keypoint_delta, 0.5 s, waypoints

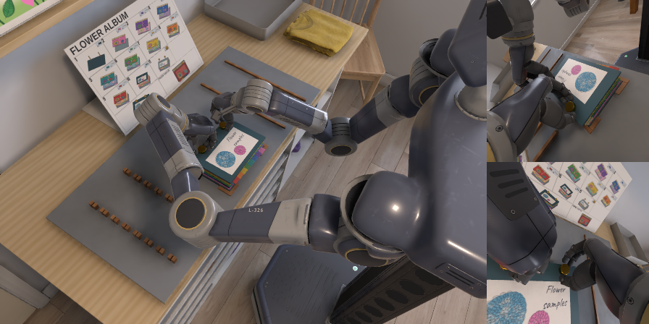R 1 856 716, -1 100 0, -59 0 81, 24, tips 14 26 125, 24 66 125, 6 64 125, -10 43 56, -22 42 51. L -57 857 620, 0 100 0, -83 0 -56, 24, tips 14 -27 124, 24 -66 126, 6 -66 125, -9 -41 58, -22 -41 52. Base. Camera 941, 6 83 56, 100 -7 0

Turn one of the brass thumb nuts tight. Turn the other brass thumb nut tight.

R500500500529500525473500476t501496500i500506500m500508500r500497507l501496507 L501500499522501472475501528t501505500i499494499m501495500r500501506l500501505 B500500500
